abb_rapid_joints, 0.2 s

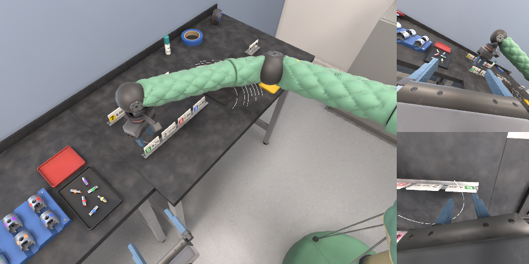R joints 75 37 -68 77 76 -100 54, 935 -277 70, -2 0 -100, 30 95 0, 44. L joints 48 43 -53 118 23 -28 -123, 818 49 160, 74 -67 -7, -63 -72 29, 110. Torso joints 561. Camera 675 193 826, 9 -56 -82, -99 -14 -1
T_ROB_R: MoveAbsJ [75.5,37.2,-67.9,77.3,76.3,-100.4,54.4], vmax, fine, tool0;
T_ROB_R: g_MoveTo 43.7;
T_ROB_L: MoveAbsJ [47.6,43.4,-52.7,118.0,23.0,-27.8,-123.2], vmax, fine, tool0;
T_ROB_L: g_MoveTo 110.0;
Set_torso [560.7];

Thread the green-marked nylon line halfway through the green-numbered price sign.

T_ROB_R: MoveAbsJ [75.4,38.7,-68.0,82.3,72.7,-99.1,60.7], vmax, fine, tool0;
